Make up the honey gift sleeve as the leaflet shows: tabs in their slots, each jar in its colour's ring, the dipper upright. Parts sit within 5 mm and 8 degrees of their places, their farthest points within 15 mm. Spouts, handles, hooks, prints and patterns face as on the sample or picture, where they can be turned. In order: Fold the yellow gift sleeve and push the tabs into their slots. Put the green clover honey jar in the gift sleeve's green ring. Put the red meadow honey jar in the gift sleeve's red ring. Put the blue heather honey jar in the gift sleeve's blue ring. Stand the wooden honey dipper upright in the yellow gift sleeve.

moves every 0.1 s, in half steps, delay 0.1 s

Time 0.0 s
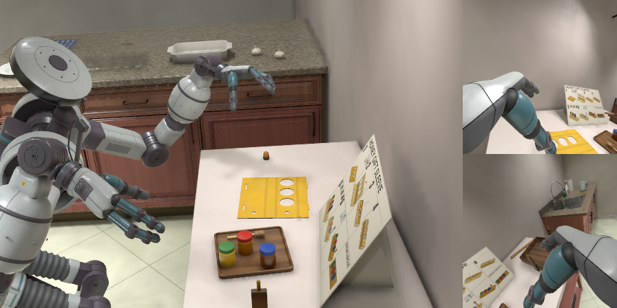C528 R445663499575561526530504405119t521486652i530630654m506630655e339723478 L507680702524556421410543503119t521513652i530370654m506370654e404754761

hold
R500498500 L500496500
R500490500e513500500 L500490500e498488503
R498480499e523496500 L498480499e495476506
R499472502e523486500 L498470499e491464508
R497466500500500500500e521478499 L497464500e492458507
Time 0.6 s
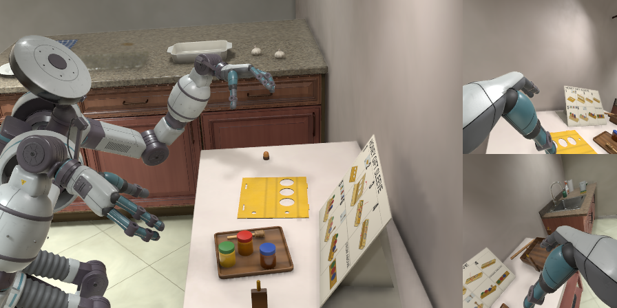C528 R445660499575561526530504405119t521486652i530630654m506630655e342722477 L507677702524556421410543503119t521513652i530370654m506370654e403750762

R499456502e524468499 L499454502e493450505
R500448500e528462497 L500448500e496446505
R500444500e531456496 L500442500e499442504
R500446500e525458497 L500446500501500498500e498446503
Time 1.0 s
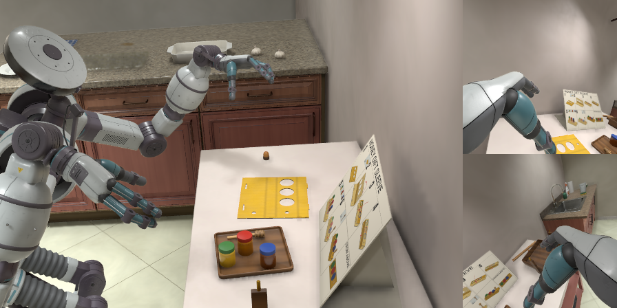C528 R444651499575561526530504405119t521486652i530630654m506630655e348715477 L507668702524556421410543503119t521513652i530370654m506370654e402739763

R500452500e517460498 L500452500e496450502
R500456500e514462498 L500456500e494452501
R500456500e513462500 L500456500e494452501
R500454500e513460500 L500452500e494450501
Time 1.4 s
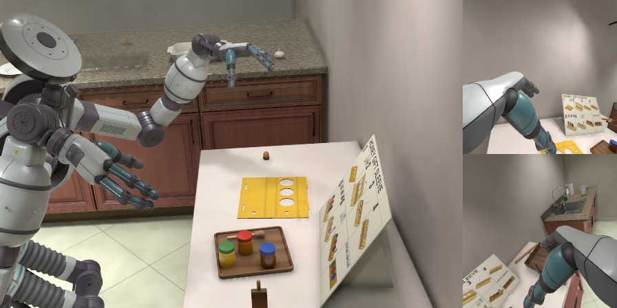C528 R444641499575561526530504405119t521486652i530630654m506630655e351707477 L507658702524557421410544504119t521513652i530370654m506370654e402728763

R500452500e513458500 L500450500e496448502
R500452500e516458500 L500450500e496448502
R500454500e513460500 L500452500e494450501
R500452500e512458502 L500452500e494450501
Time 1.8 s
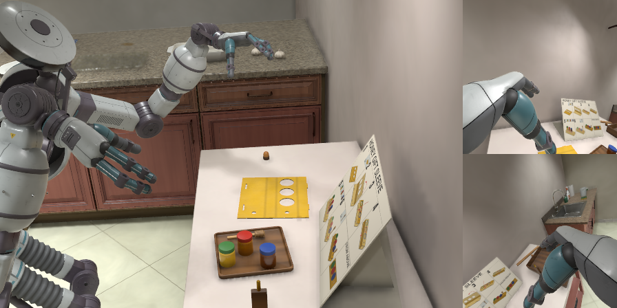C528 R444631499575561526530504405119t521486652i530630654m506630655e354698477 L507648702524556421410544504119t521513652i530370654m506370654e401718763

R500450500e513458500 L500450500e494448501
R500448500501500498500e513456500 L500448500e494446501
R500452500e509458502 L500450500e493448499
R498452499e509458502 L498450499e491448498
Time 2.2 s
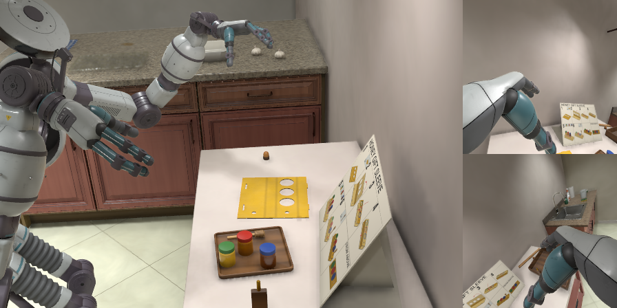C528 R444621499575560526530504405119t521486652i530630654m506630655e356689477 L507637702524556421410544503119t521513652i530370654m506370654e400707763

R497452500e509456502 L498450499e491446498
R497450500e509456502 L498450499501500498500e491444498
R500452500e507458501 L499452502e488446498
R500454500498500499500e506458502 L499454502e487446497
